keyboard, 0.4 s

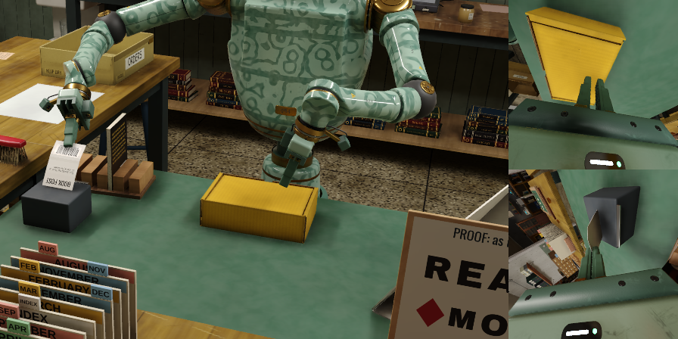R -399 678 1595, 4 56 -83, 15 82 56, 0. L 110 704 1507, -30 95 7, -25 -1 -97, 10. Base. Camera 839, 2 41 91, 100 -5 0

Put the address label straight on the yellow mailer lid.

R> d29 r58 s4
